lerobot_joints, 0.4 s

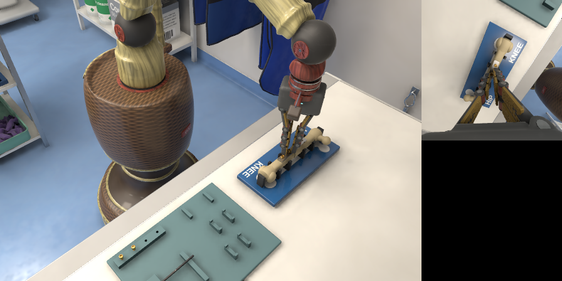R joints 17 17 20 80 0 62 -117, 627 -187 79, 0 -1 -100, -99 -17 0, 7. Torso joints 46. Base. Camera 757 -825 730, -34 61 -72, 88 48 0
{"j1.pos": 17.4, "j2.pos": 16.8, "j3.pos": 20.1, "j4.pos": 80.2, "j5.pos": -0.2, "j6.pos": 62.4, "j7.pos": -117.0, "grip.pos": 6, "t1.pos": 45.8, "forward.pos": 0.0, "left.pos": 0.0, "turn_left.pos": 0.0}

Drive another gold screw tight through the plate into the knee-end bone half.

{"j1.pos": 17.3, "j2.pos": 17.0, "j3.pos": 20.0, "j4.pos": 80.0, "j5.pos": -0.5, "j6.pos": 62.5, "j7.pos": -104.2, "grip.pos": 0, "t1.pos": 45.8, "forward.pos": -0.2, "left.pos": 0.0, "turn_left.pos": 0.0}
